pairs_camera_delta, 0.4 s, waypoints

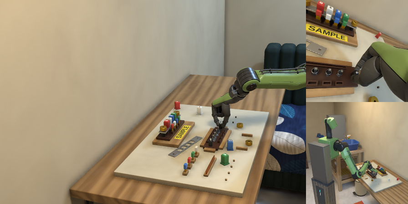R 265 85 1548, 3 95 32, -67 -21 71, 2, tips 15 35 124, 16 59 125, 6 43 69, -10 40 61. Base. Camera 1491, -5 -94 -34

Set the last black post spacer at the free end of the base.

position x=+0 y=-1 z=-1 grip=+2 thumb thumb_x=+0 thumb_y=-2 thumb_z=+0 index index_x=+0 index_y=+1 index_z=+0 middle middle_x=+0 middle_y=+0 middle_z=+0 ring ring_x=+0 ring_y=+0 ring_z=+0 | base forward=+0 left=+0 turn_left=+0.0
